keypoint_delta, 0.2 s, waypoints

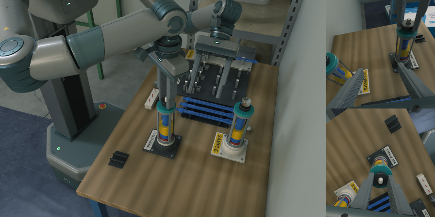R 14 575 611, 0 100 0, -53 0 85, 31. L 135 603 682, -26 72 -65, -93 0 38, 78. Camera 787, 0 71 71, 100 -1 0

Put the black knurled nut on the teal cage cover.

R500501500512501496488501505 L500500499
